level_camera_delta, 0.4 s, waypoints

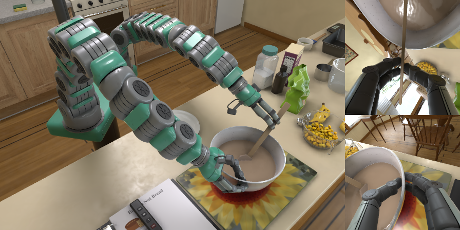R 185 637 427, 77 63 -9, -31 24 -92, 0, tips 0 -7 144, 12 9 146, -12 8 146. L 310 577 608, 68 59 -43, -1 60 80, 0, tips 0 8 143, 12 -9 146, -12 -9 146. Camera 746, -1 66 75, 100 2 0

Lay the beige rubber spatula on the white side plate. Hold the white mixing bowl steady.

R500499500500500500500t500520489i500482492m500483492 L489476498511496494499t500486493i500520489m500515492
